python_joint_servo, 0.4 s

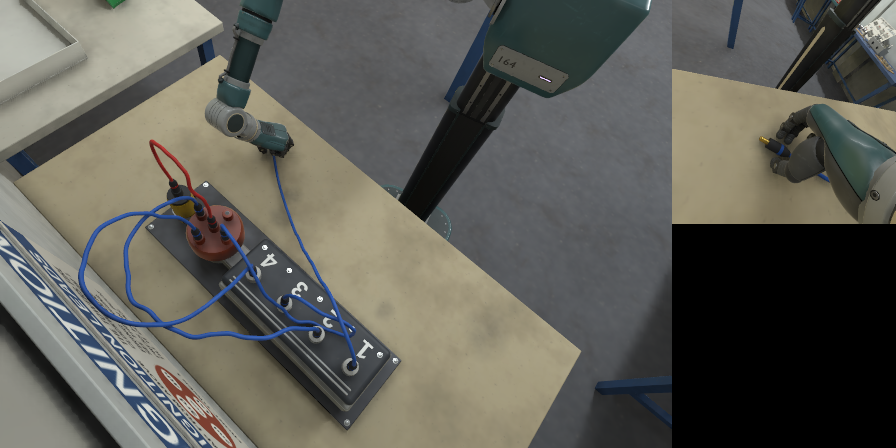R joints 41 74 -86 75 113 -76 -143, 264 -450 15, -7 -6 -100, -68 74 1, 28, tips 15 25 124, 24 69 125, 6 68 125, -10 40 66, -21 39 59. Torso joints 820. Base. Camera 806 -97 930, -42 -10 -90, -45 88 12
arm.servo_j([0.717, 1.295, -1.507, 1.310, 1.970, -1.323, -2.489])
arm.gripper.move(0.028)
arm.move_thumb(0.015, 0.025, 0.124)
arm.move_index(0.024, 0.069, 0.125)
arm.move_middle(0.006, 0.068, 0.125)
arm.move_ring(-0.010, 0.040, 0.066)
arm.move_little(-0.021, 0.039, 0.059)
torso.move(0.820)
base.move(0.000, 0.000, 0.000)

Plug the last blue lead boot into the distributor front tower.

arm.servo_j([0.714, 1.287, -1.508, 1.297, 1.970, -1.318, -2.494])
arm.gripper.move(0.020)
arm.move_thumb(0.015, 0.030, 0.124)
arm.move_index(0.024, 0.065, 0.125)
arm.move_middle(0.006, 0.064, 0.126)
arm.move_little(-0.021, 0.039, 0.060)
